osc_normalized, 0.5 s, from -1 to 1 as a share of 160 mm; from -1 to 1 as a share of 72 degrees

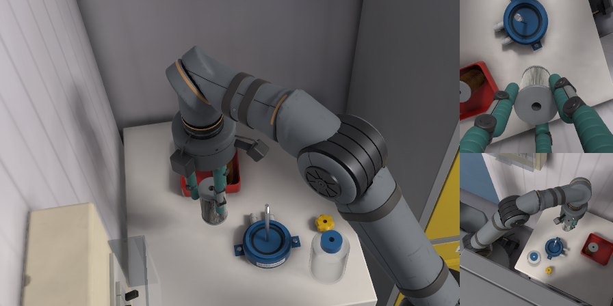R 523 315 199, 1 1 -100, -95 -31 -1, 47. Camera -72 317 1089, 61 -4 -79, -14 -99 -5

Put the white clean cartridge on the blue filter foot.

[-0.092, -0.520, 0.318, 0.000, 0.000, 0.000, 0.42]
